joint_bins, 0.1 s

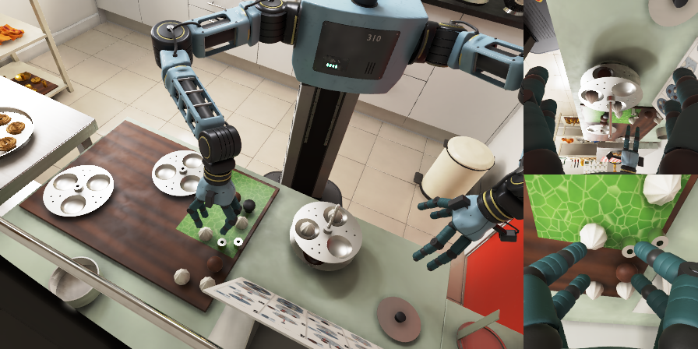R joints 86 57 -95 95 -102 73 139, 547 -292 84, 21 -2 -98, 14 99 1, 43, tips 18 -30 131, 19 30 131, -19 29 131, -19 -30 131. L joints 108 34 -115 67 -48 78 9, 566 170 190, -10 -37 -92, 97 -26 0, 112, tips 19 66 131, 19 -66 131, -19 -66 131, -19 66 131. Torso joints 675. Base. Camera 973 -187 776, -65 -1 -76, -12 99 9

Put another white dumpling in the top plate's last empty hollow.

127 128 128 126 128 127 127 99 128 128 128 128 128 128 128 128 128 128 128 128 128 128 128 128 128 128 128 255 128 128 128 128 128 128 128 128 128 128 128 128 128 128 128 128
